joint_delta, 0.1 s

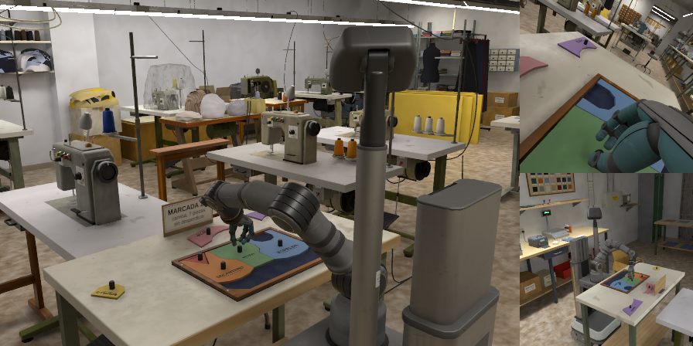R joints -81 40 -84 103 2 61 101, 479 9 883, 27 -1 -96, -7 -100 -1, 13, tips 12 27 105, 19 53 104, 3 52 102. Torso joints 390. Base. Camera -521 868 1428, 70 -67 -25, -69 -72 -1

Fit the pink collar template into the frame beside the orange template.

R613511559403515477456523t500488499i501512501m501513502 B500500500
